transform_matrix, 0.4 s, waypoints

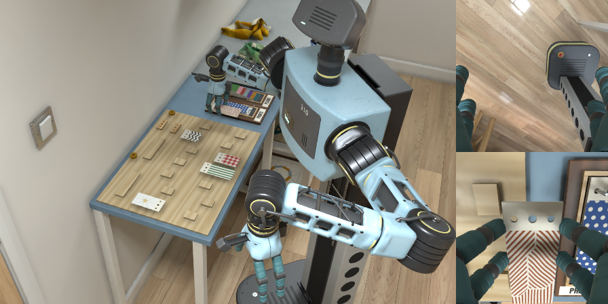R 140 -568 75, -1 1 -100, -66 -76 0, 45, tips 18 -30 130, 19 31 131, -19 31 131, -19 -30 131. L 384 370 396, 0 0 -100, 0 -100 0, 112, tips 19 66 131, 19 -66 131, -19 -66 131, -19 66 131. Base. Camera 676 936 1288, -27 -69 -67, -94 35 2
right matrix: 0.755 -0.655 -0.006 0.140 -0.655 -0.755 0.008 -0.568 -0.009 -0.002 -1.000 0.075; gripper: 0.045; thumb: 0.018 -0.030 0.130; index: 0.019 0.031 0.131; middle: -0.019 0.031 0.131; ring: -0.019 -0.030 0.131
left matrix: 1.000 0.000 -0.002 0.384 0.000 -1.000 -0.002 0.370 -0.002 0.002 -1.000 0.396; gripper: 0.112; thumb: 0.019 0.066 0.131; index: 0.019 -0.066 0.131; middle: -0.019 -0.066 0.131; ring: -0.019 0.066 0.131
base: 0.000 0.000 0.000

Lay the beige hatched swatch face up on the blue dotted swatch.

right matrix: 0.755 -0.656 -0.009 0.093 -0.656 -0.755 -0.004 -0.644 -0.004 0.009 -1.000 0.071; gripper: 0.030; thumb: 0.018 -0.018 0.128; index: 0.019 0.011 0.126; middle: -0.019 0.010 0.125; ring: -0.019 -0.011 0.126
left matrix: 1.000 0.000 -0.001 0.384 0.000 -1.000 -0.001 0.369 -0.001 0.001 -1.000 0.397
